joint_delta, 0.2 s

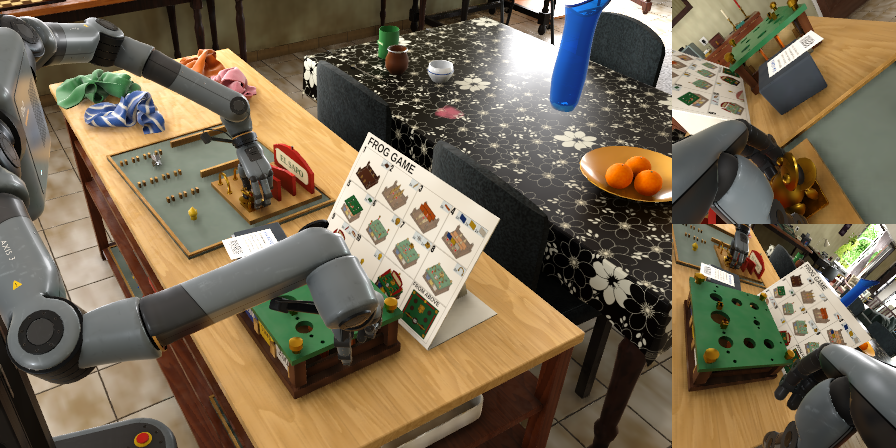R joints 17 61 -1 87 91 -81 -53, 553 -434 242, 0 0 -100, 54 84 0, 33, tips 16 22 123, 26 71 124, 6 71 124, -13 40 67. L joints 42 65 -68 78 121 -44 -77, 537 318 42, 0 0 -100, -31 95 0, 44, tips 16 -15 124, 26 -75 125, 6 -76 124, -13 -40 62. Torso joints 769. Base. Camera 326 -1125 983, 23 78 -58, 96 -29 -1

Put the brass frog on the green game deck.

Rt500500500i500501500m500500500r500500500 L500500500499501499499485t502480496i499511498m500510498r500500497 B500500500
